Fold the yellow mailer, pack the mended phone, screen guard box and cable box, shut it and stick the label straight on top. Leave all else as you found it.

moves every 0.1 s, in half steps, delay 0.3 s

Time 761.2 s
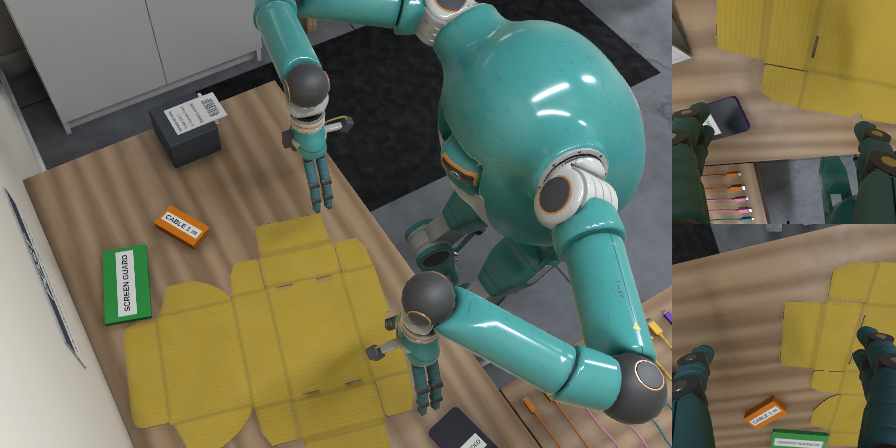C557 R491762449499600499537499407126t500425646i512574647m488574647e476716522 L535767356500600499463501593126t500575645i512426647m488426647e603725333

hold
B496502506
B487506520
B475511538
B465515552
B460517558
B461517556
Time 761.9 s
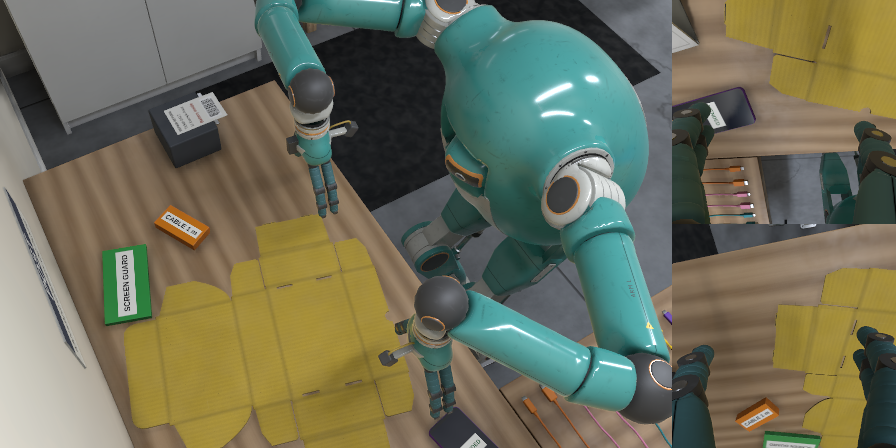C557 R493763447500600499539499408126t500425646i512574647m488574647e477716518 L540767355501600499460501592126t500575645i512426647m488426647e609725333

B469514546
B480509530
B492503512
hold
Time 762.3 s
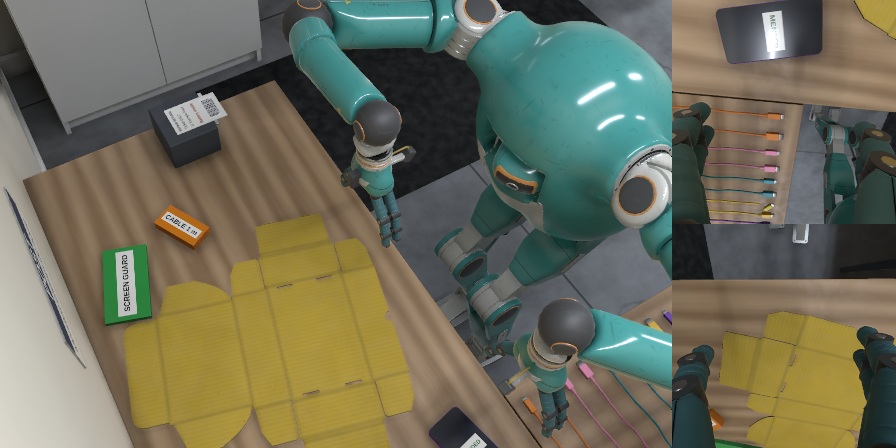C557 R522762428499600499556500417126t500425646i512574647m488574647e490716498 L584766346500600499444501583126t500575645i512426647m488426647e651725337

hold
hold
hold
hold
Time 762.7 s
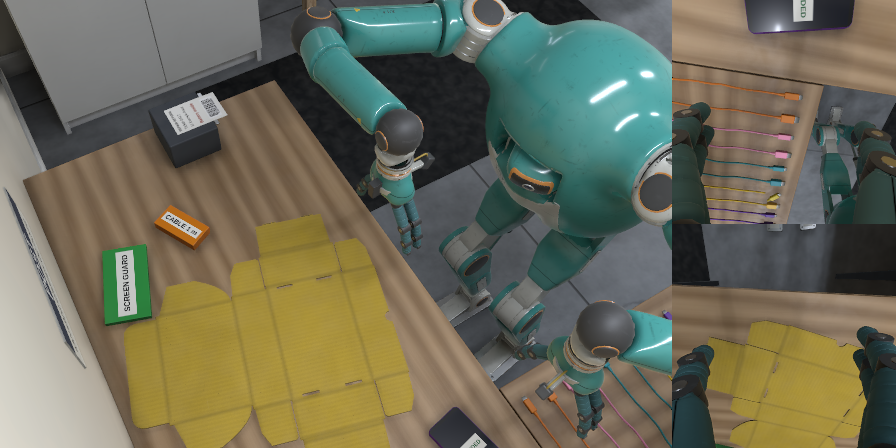C557 R527762426500600499559500419126t500425646i512574647m488574647e495716492 L592767346500600499441501581126t500575645i512426647m488426647e664725340

hold
hold
hold
R499500494498500500500
R498502486494500499500
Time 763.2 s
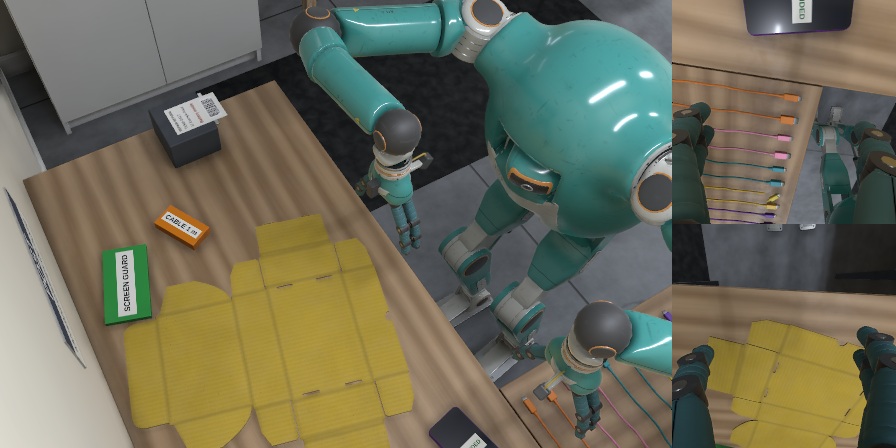C557 R527762426500600499559499419126t500425646i512574647m488574647e494716492 L592767346501600499441501581126t500575645i512426647m488426647e664725340

R499506478490500498500
R498506472488500498500
R496506462484498498500e500500500
R493506455478498499500
R490504445474498502500
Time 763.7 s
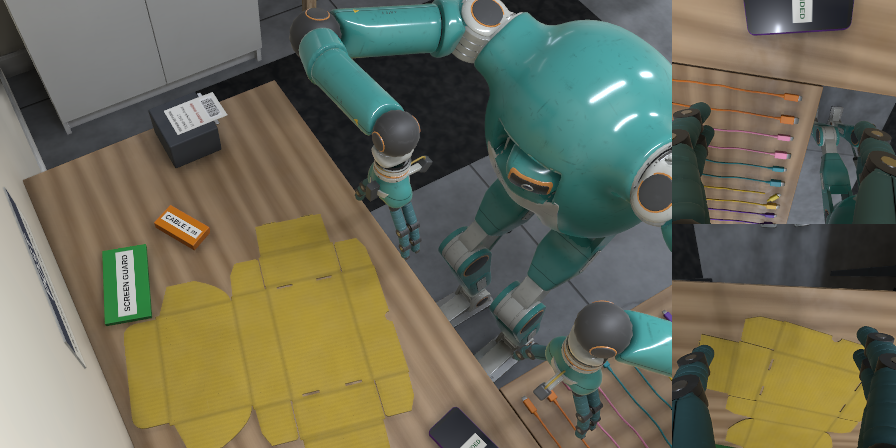C557 R526763423500600495559496419126t500425646i512574647m488574647e494717492 L592767346501600499441501581126t500575645i512426647m488426647e664725340

R484504438472496502500e499512496
R479500430468494503500e498506502
R472496425465492507500e498508502
R464490421461490512500e498514500
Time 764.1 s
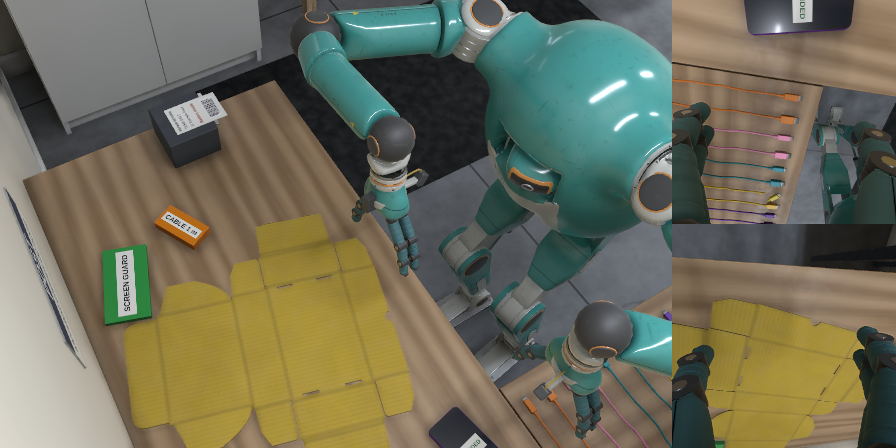C557 R525764412501598480560483421126t500425646i512574647m488574647e494719491 L592767346501600499441501581126t500575645i512426647m488426647e664725340

R457488420458486517500e498512502
R451482419457484521500e498510502
R447472419456482527500e498510502
R445470421455480533500e498514502
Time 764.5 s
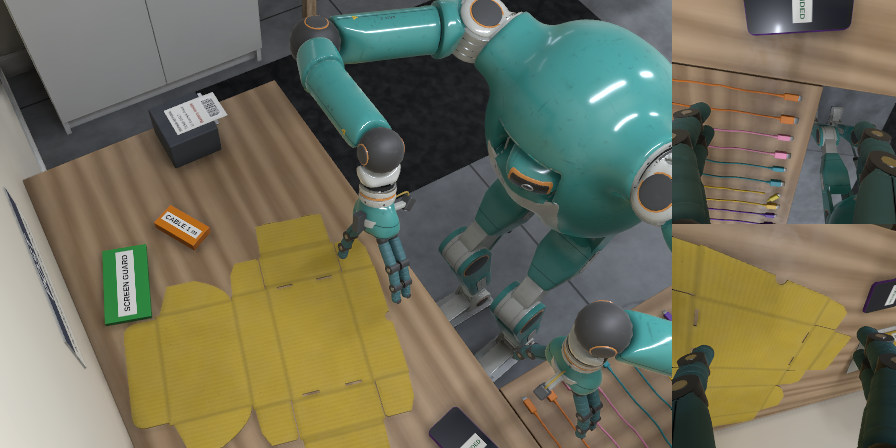C557 R519763395498589455566468432126t500425646i512574647m488574647e494721491 L592767346501600499441501581126t500575645i512426647m488426647e664725340

R444462426453478540500e498512502
R449458433456474545500e498512502
R457458442459470551500e498514502
R464454451460468555500e499514504
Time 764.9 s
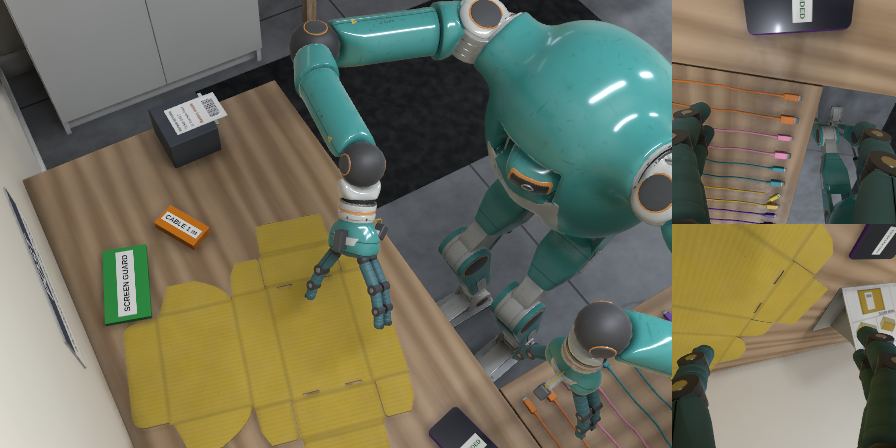C557 R507757377490569428581464453126t500425646i512574647m488574647e494723491 L592766346500600499441501581126t500575645i512426647m488426647e664725340

R474462462460468559500e498516502
R487466470463464564500
R501476480468462568500
R514484488470460567500
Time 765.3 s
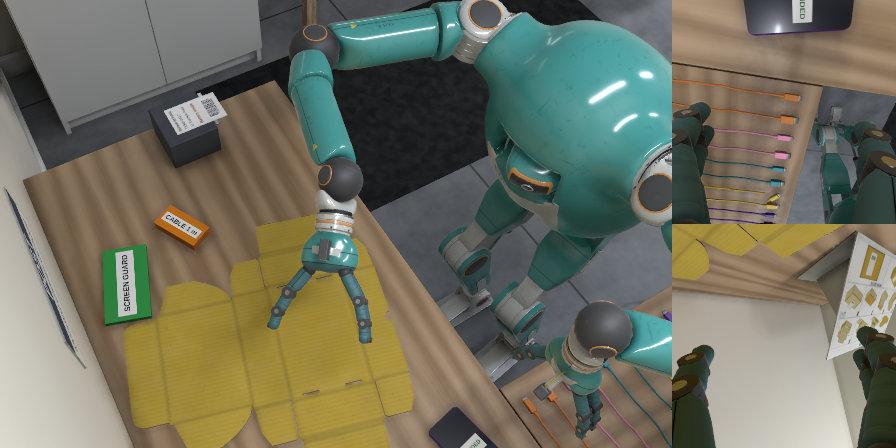C557 R497747364488539409598488482126t500425646i512574647m488574647e494725491 L592766346500600499441501581126t500575645i512426647m488426647e664725340

R528494496474456567500
R541494502476452566500
R555494504479450562500e504506487
R566494506484448555500e507506479
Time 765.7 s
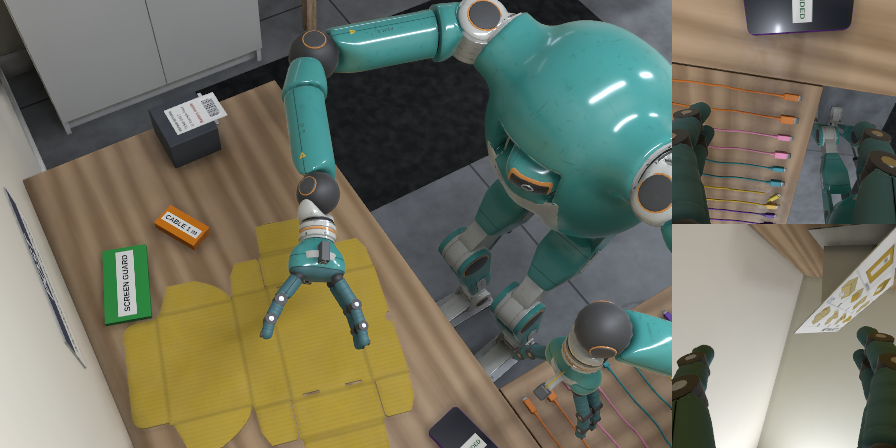C557 R497740358503512401593536507126t500425646i512574647m488574647e493729491 L592766346500600499441501581126t500575645i512426647m488426647e664725340

R566498508491450548500e510496472
R562502511500454542500e511488468
R553516514508458541500e511488468
R539528518516462540500e512486470
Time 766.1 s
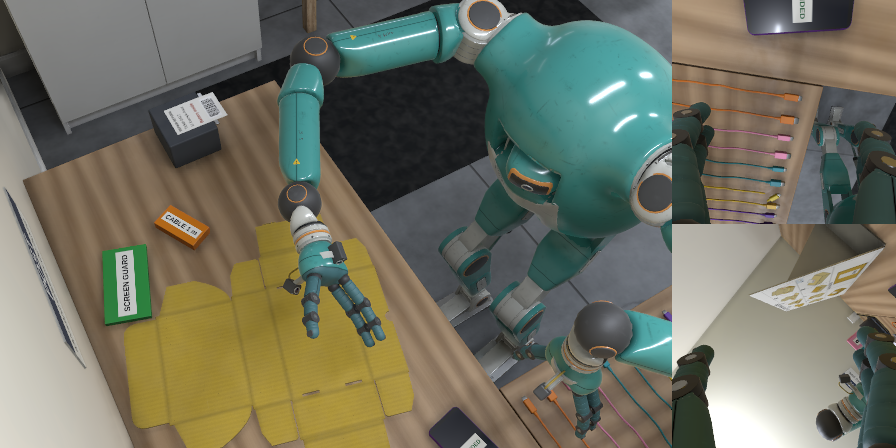C557 R509739359536506407559576528126t500425646i512574647m488574647e494730488 L592766346501600499441501581126t500575645i512426647m488426647e664725340

R523538521523466541500e514486470
R506544523526472540500e515486467
R492548526530476540500e517484469
R478548530533482542500e516484471
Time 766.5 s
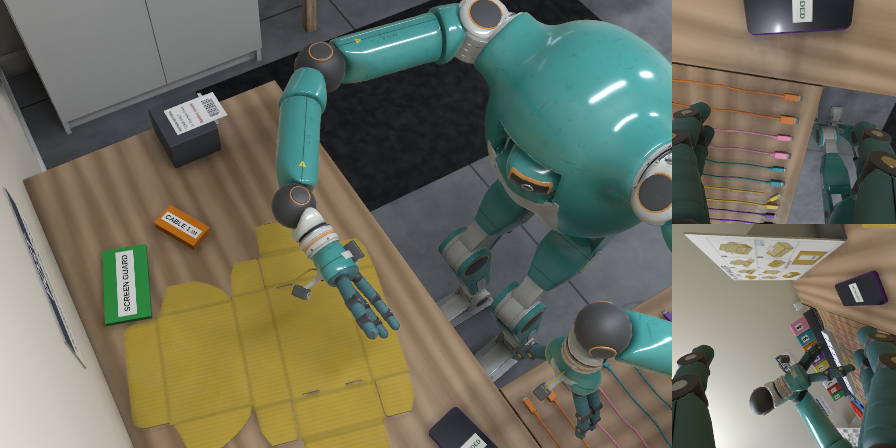C557 R521743363559526423521587545126t500425646i512574647m488574647e497727481 L592767346501600499441501581126t500575645i512426647m488426647e664725340

R466548531535490541500e513488478
R458538533536494537500e515486477
R451534534536498535500e516486473
R447526535536502535500e516486475
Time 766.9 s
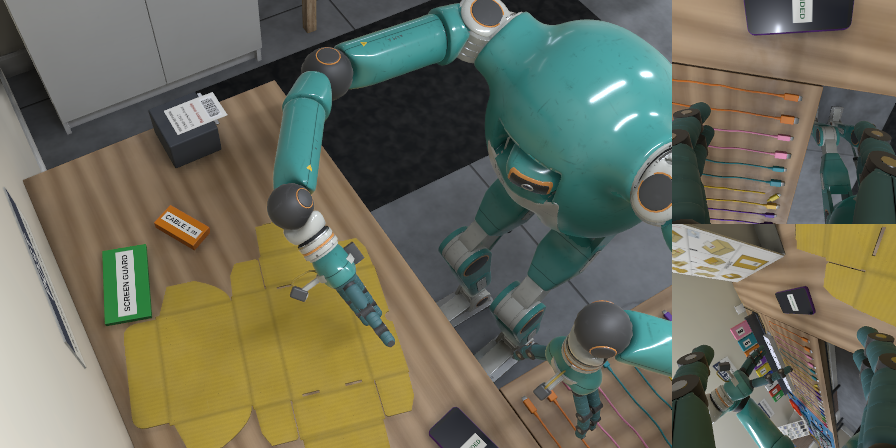C557 R520754369558559444486575565126t500425646i512574647m488574647e500724475 L592767346501600499441501581126t500575645i512426647m488426647e664725340

R445518535533506533500e515488477
R449514534531508530500e512494484
R451504534529510528500e512488484
R455502533528512526500e514490484
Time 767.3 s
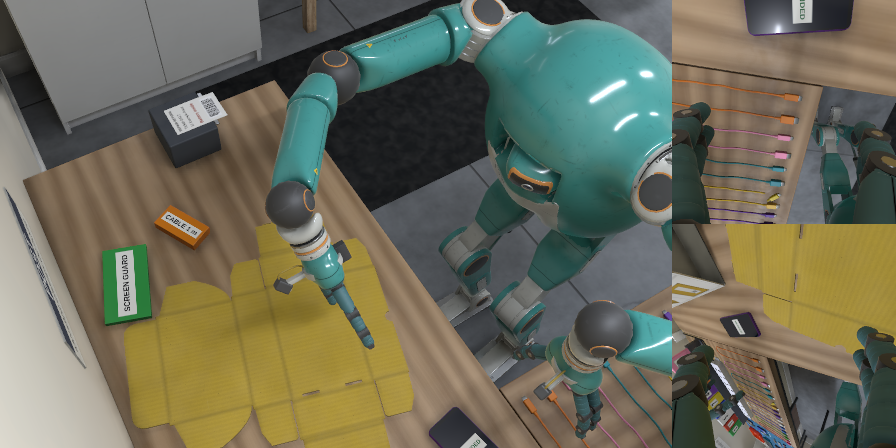C557 R509762377539585465468549581126t500425646i512574647m488574647e503721470 L592766346500600499441501581126t500575645i512426647m488426647e664725340

R458494531524512523500e510492488
R464496528521510519500e510492488
R469494525517510518500e506492489
R475490520514508514500e509494491
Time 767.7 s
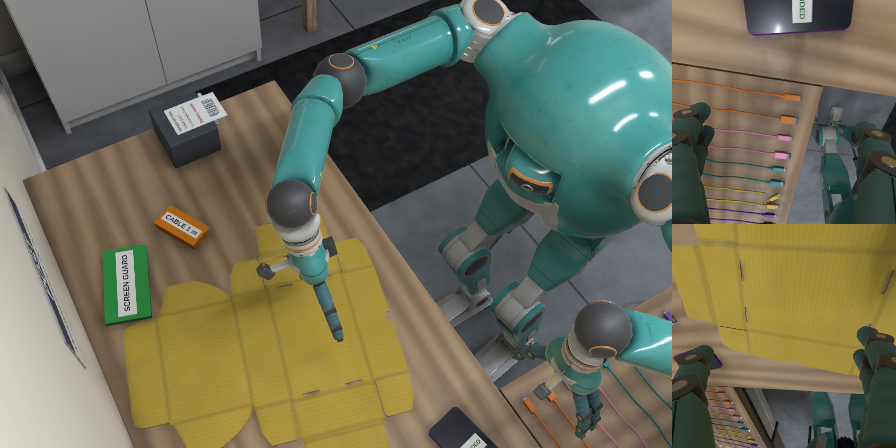C557 R498764385518597483467522592126t500425646i512574647m488574647e506719466 L592766346500600499441501581126t500575645i512426647m488426647e664725340

R480496517512508510500e505500495
R486496512509506509500
R491496507505504505500
R496496503503502504500
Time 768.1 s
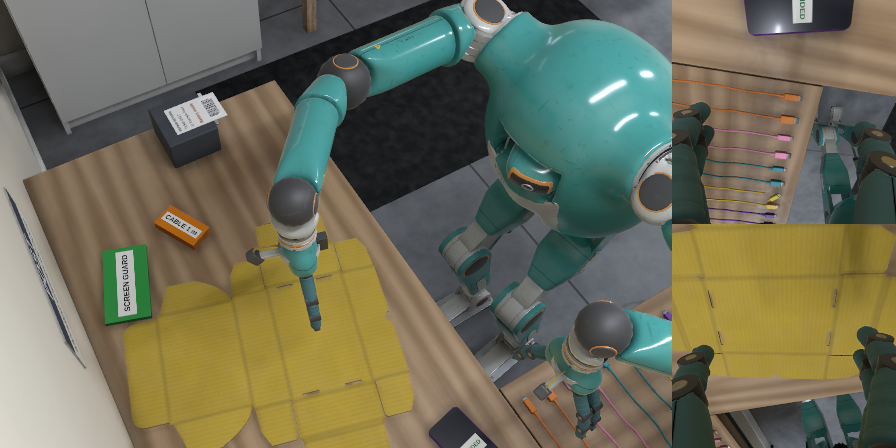C557 R490763391504600496472505596126t500425646i512574647m488574647e507718464 L592766346500600499441501581126t500575645i512426647m488426647e664725340

R500500502
hold
hold
hold
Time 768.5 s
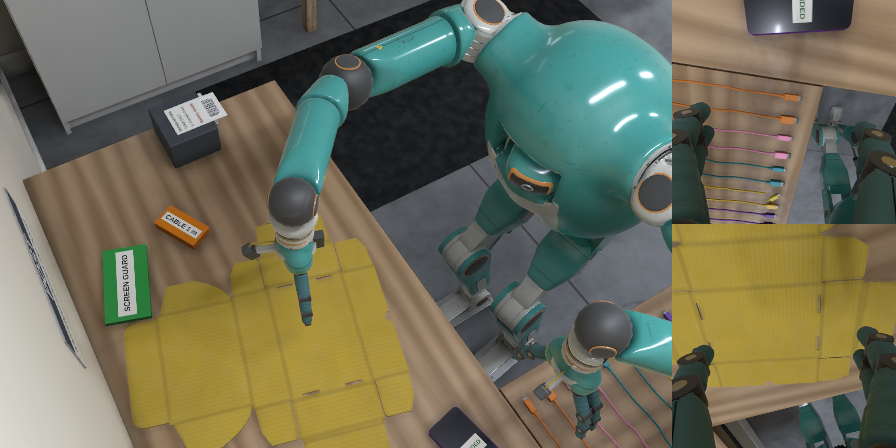C557 R488762393500600500476499597126t500425646i512574647m488574647e508717463 L592766346500600499441501581126t500575645i512426647m488426647e664725340

L486504516501490504500t500492500i500509500m500509500
L469508535501478508500t500488500i500512500m500512500
L452512554502466512500t500489500i500511500m500511500
L440516568504458516500t500491500i500511500m500511500
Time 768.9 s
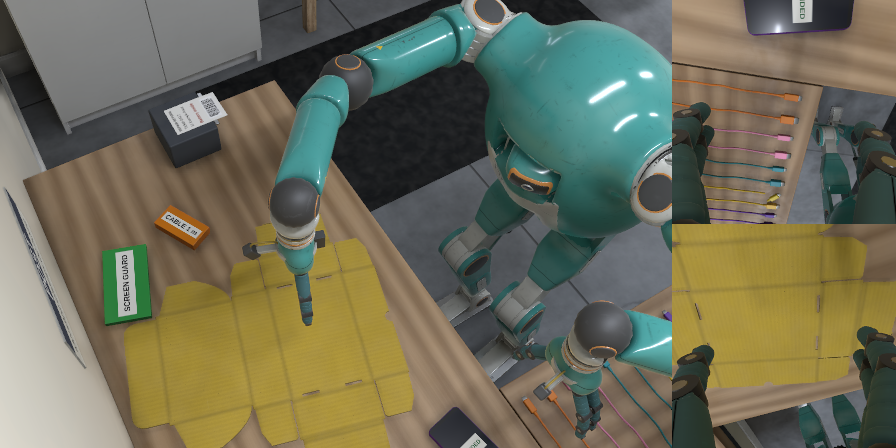C557 R488762393499600501476499597126t500425646i512574647m488574647e508717464 L592767346500600499440501580126t500575646i512426647m488426647e664725340

L435518575504454516500t500493500i500511500m500511500
L435518577504454516500t500494500i500511500m500511500
L435516579505452517500t500494500i500511500m500511500
L435510579505450517500t500494500i500511500m500511500
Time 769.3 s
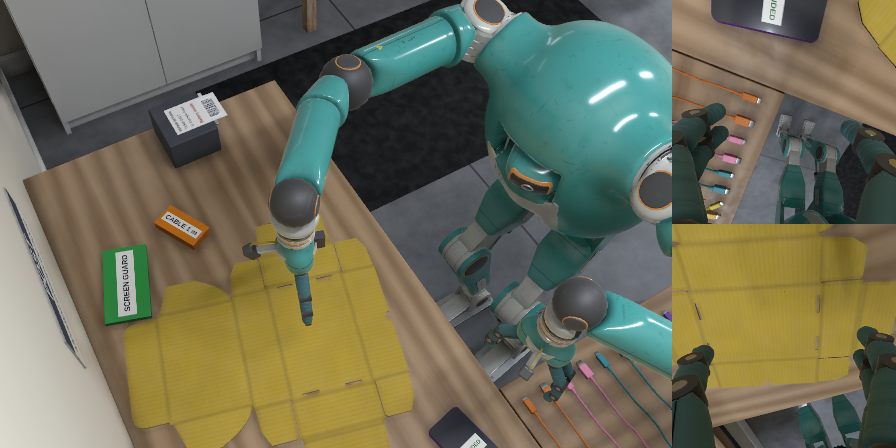C557 R488762393499600501476499597126t500425646i512574647m488574647e508717464 L580770359491600500421492561103t500561646i512441647m488441647e656732337

L440494582503452518500t500493500i500511500m500511500e410512504
L447480587503452518500t500492500i500511500m500511500e404484509
L453472588505452517500t500491500i500512500m500512500e401466515
L455472590505452517500t500491500i500512500m500512500e394456524
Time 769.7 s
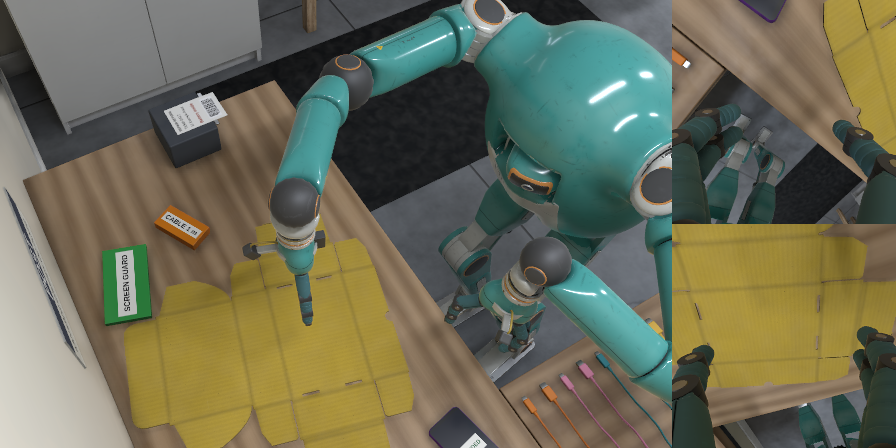C557 R488762393499600501476499597126t500425646i512574647m488574647e508717463 L568773374480598498408482534085t500555646i512453647m488453647e638741337

L455470590505452517500t500491500i500512500m500512500e390440535
L455470588505452517500t500491500i500513500m500513500e394420547
L457472586505452517500t500489500i500506500m500506500e400414558
L460472581504454516500t500488500i500506500m500506500e409412569
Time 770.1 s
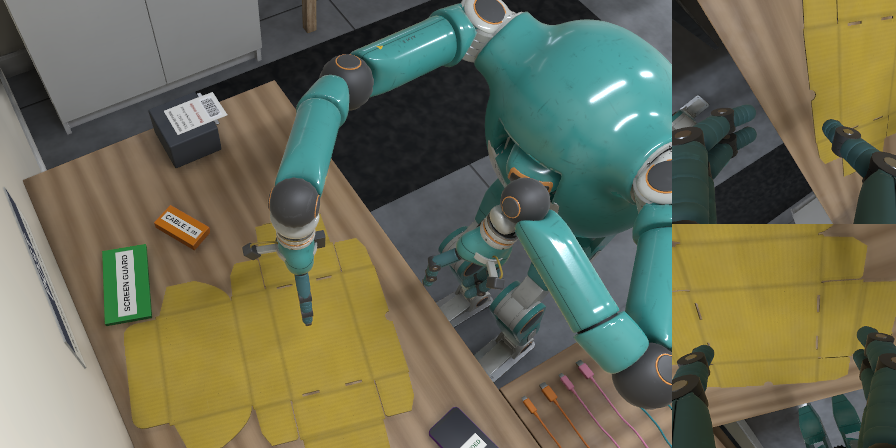C557 R488762393500600501476499597126t500425646i512574647m488574647e508717463 L555767396468594489406467495058t500543646i512468647m488468647e615734341

L468478566504464512500t500487500e433424563
L477484546503476510500t500496499i500504499m500504499e457454547
L489492522503488506500t500487496i500511497m500511497
Lt500496499i500502499m500502499
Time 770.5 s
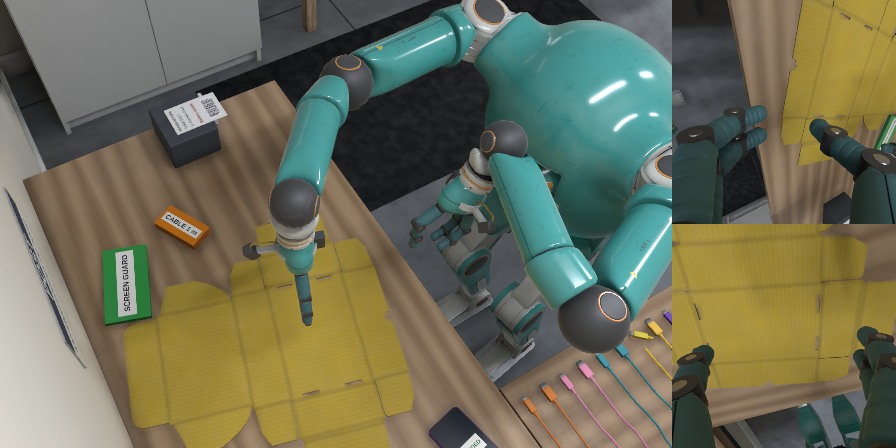C557 R488762393500600501476499597126t500425646i512574647m488574647e508717463 L545761414462590479418457463036t500531646i512477647m488477647e592716354

L500500500t500488497i500507498m500507498
L500500500500500500500t500501501i500495501m500495501
hold
R498504500 Lt500504502
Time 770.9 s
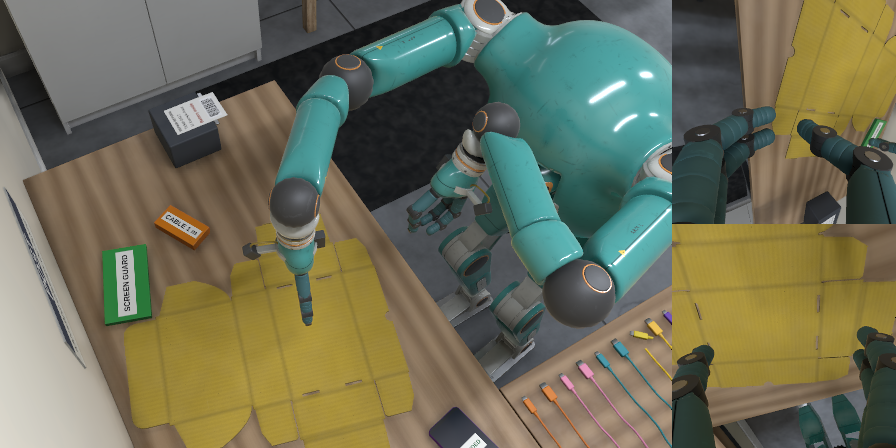C557 R488762393500600501476499597126t500425646i512574647m488574647e508717463 L543759418461589477423455456020t500521644i512484645m488484645e586710360

R499522504
R499546508500498498500
R498572512
R497588517500498500500
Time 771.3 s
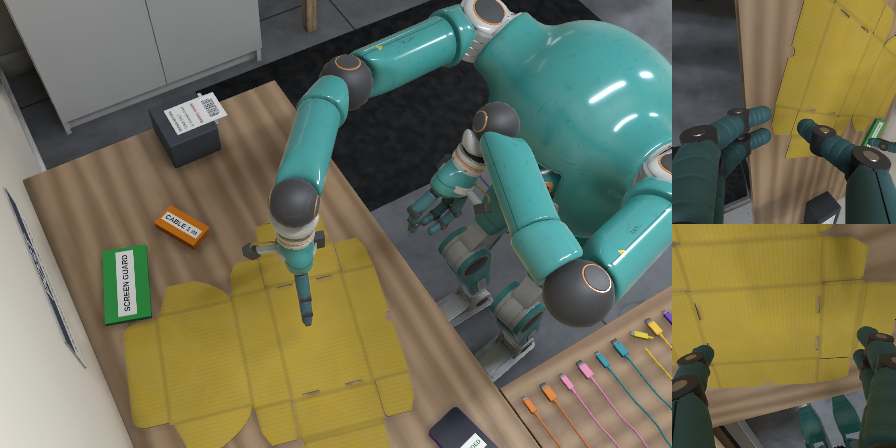C557 R488763393499600501476499597126t500425646i512574647m488574647e508717464 L543759418461589477423455456024t500521645i512480646m488480646e586710360

R498588516500498500500
R498578512
R499562508
R501546504
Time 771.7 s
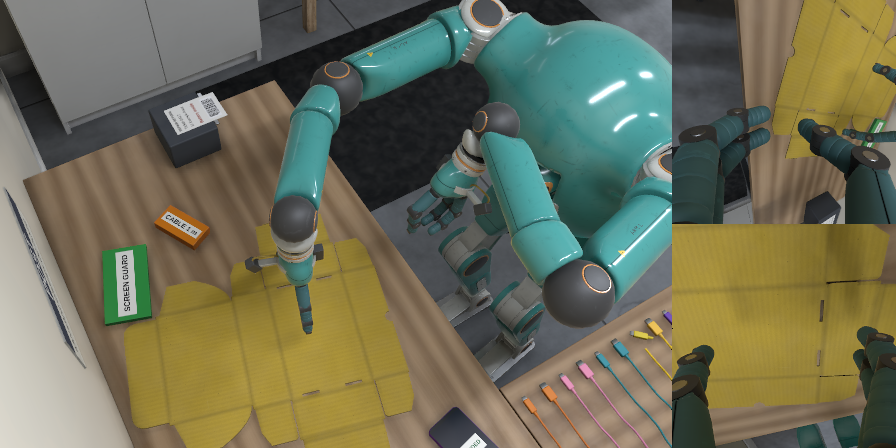C557 R488779396500600501474499597126t500425646i512574647m488574647e504725468 L543759418461589477423455456025t500521645i512480646m488480646e586710360

R500538502
R500532500
R500520500500498500500
hold
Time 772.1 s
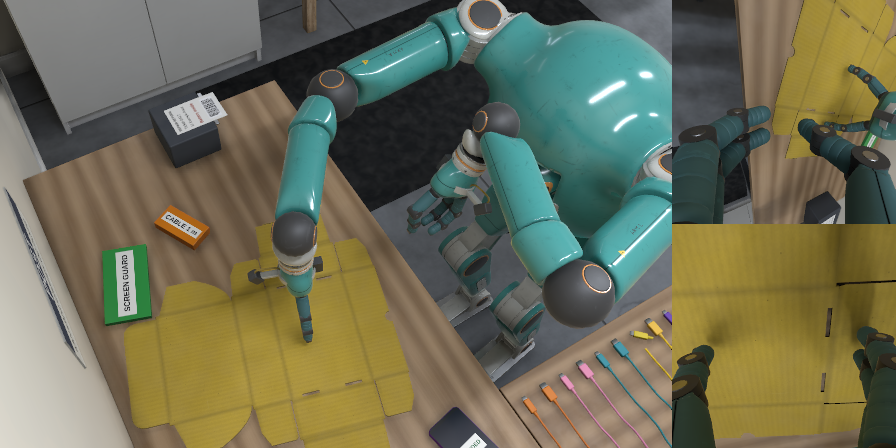C557 R487791398500600501474499597126t500425646i512574647m488574647e502733470 L543759418461589477423455456025t500521645i512480646m488480646e586710360

R500506500500500500500
hold
hold
R500506500
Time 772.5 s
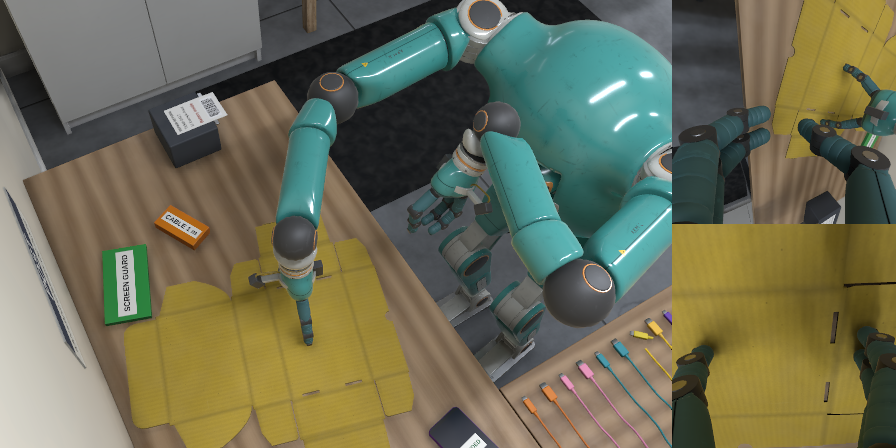C557 R487795398500600500473500596126t500425645i512574647m488574647e502735471 L543759418461589477423454456025t500521645i512480646m488480646e586710360

R500508500
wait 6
R505508507502496500500
R513508518502490500500
R521508529502484500500i500499500
R526508536502482498500t500502501
R526510538502480498500
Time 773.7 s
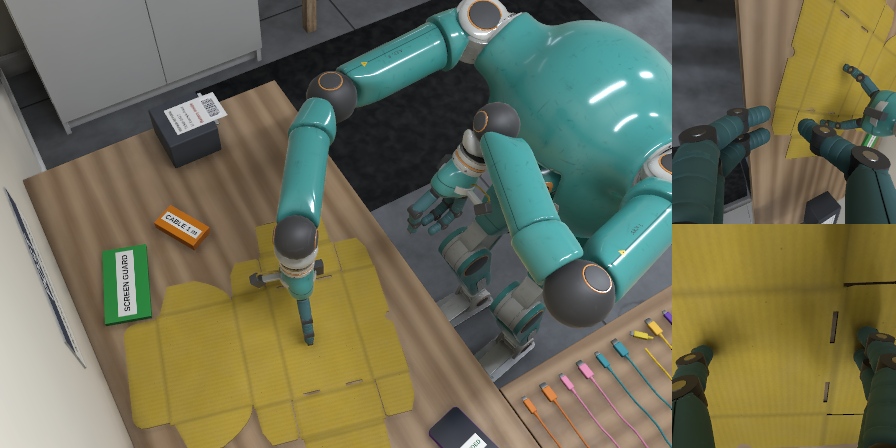C557 R488795398500600500472500596126t500424645i512574647m488574647e502735471 L543759418461589477423455456025t500521645i512480646m488480646e586710360

R526510536502480498500
R526510535502482498500
R525510533502482498500t500503501
R518510528502486498500t500504502i500500501
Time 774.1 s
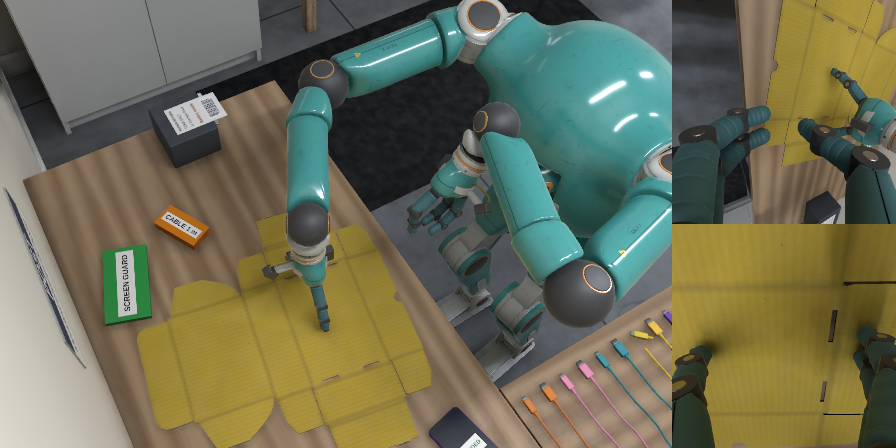C557 R493795405500600500459500591126t500423645i512573646m488574647e498735479 L543759418461589477423455456025t500521645i512480646m488480646e586710360

hold
Ri500500501
R503510504
Rt500504501
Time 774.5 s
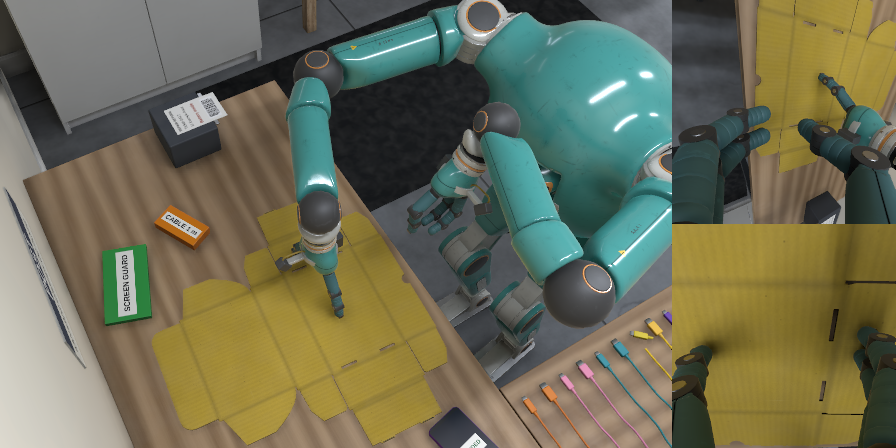C557 R497795410500600500450500587126t500424645i512574646m488574647e496735485 L543759418461589477423455456025t500521645i512480646m488480646e586710360

B496499500
B484498501
Ri500499500 B468497501
Rt500504502 B455496502
Ri500498500m500498501 B451496502
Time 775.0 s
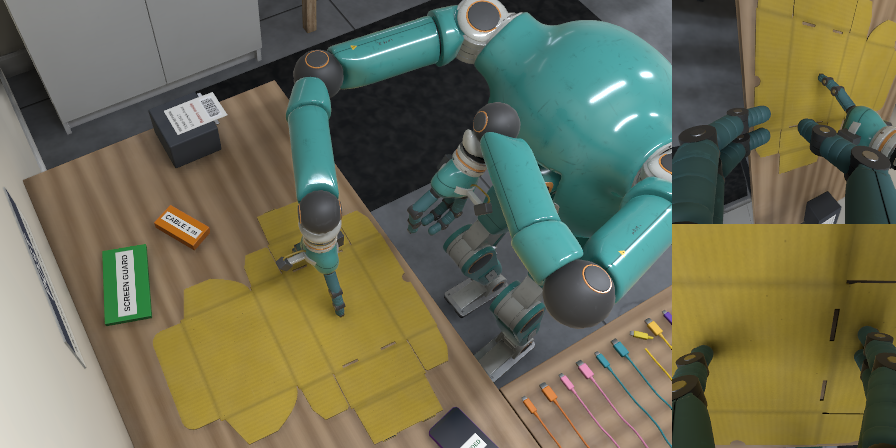C557 R497795410500600500450500587126t500424645i512575647m488575646e496735485 L543759418461589477423455456025t500521645i512480646m488480646e587710361

B455496502
Ri500498501 B467497502
R498510500i500498501 B484498501
Ri500497501m500498501
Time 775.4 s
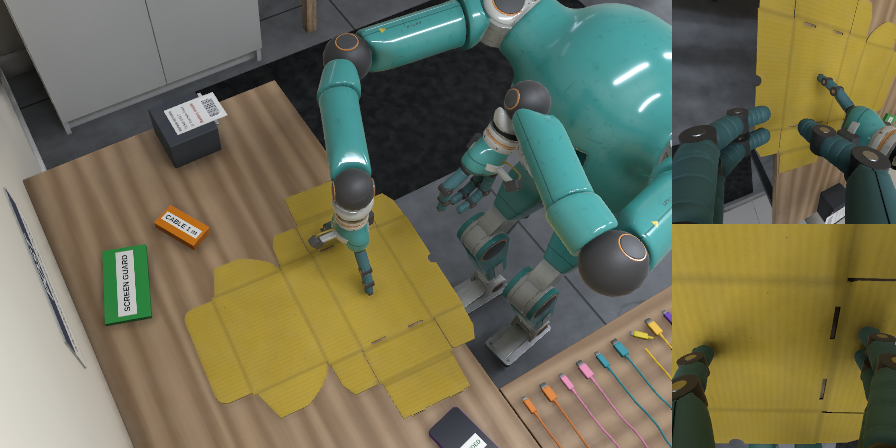C557 R513795424500600500450500586126t500425646i512575646m488575646e509735496 L559759431461589477423454455025t500521645i512480646m488480646e600710372

hold
hold
hold
Rm500497501
